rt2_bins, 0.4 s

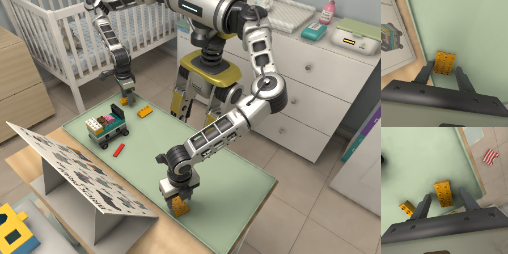R 317 -175 28, 0 0 -100, -22 -98 0, 68. L 499 362 39, 0 0 -100, -96 27 0, 56. Base. Camera 789 657 787, -52 -48 -71, -71 71 4

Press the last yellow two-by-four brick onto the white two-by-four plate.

0 128 128 125 128 128 128 153 128 128 128 128 128 128 126 128 128 128
